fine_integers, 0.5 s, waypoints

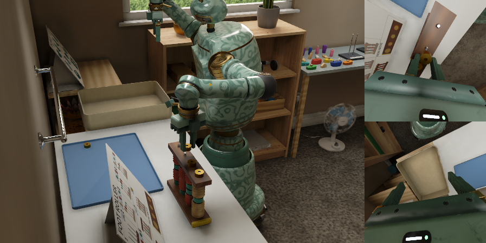R 351 -101 411, 1 0 -100, -1 100 0, 110. L 321 625 232, 0 0 -100, -91 -42 0, 28. Base. Camera 522 1743 933, -14 -87 -47, -99 16 1
35135,-10136,41091,-131,31347,-77,11000,32087,62476,23215,-26488,16854,-2,2831,0,0,0

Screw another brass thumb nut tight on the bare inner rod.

35135,-10157,41090,1,31441,-4,11000,32249,62013,22750,-27588,15010,9,0,12,-83,-10
